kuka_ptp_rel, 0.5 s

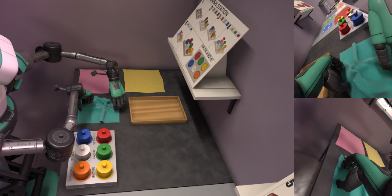R joints 91 -5 -91 87 -114 54 -160, 382 271 800, -1 1 -100, 23 97 1, 43, tips 15 18 124, 21 76 125, 4 76 125, -12 76 122, -28 78 109. L joints 78 63 -67 87 110 -68 -60, 555 276 798, 1 1 -100, -26 96 1, 42, tips 15 -18 124, 21 -75 125, 4 -75 125, -12 -76 122, -27 -78 109. Torso joints 157. Base. Camera 538 -733 1694, 15 76 -64, 99 -11 10

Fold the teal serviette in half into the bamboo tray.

R: PTP_REL {A1 -0.56, A2 -0.03, A3 -0.61, A4 -0.44, A5 -0.39, A6 -0.66, A7 -0.15}
R: GRIP(43.5)
L: PTP_REL {A1 -0.65, A2 -0.43, A3 -0.06, A4 -0.66, A5 -0.10, A6 0.48, A7 -0.62}
L: GRIP(43.2)
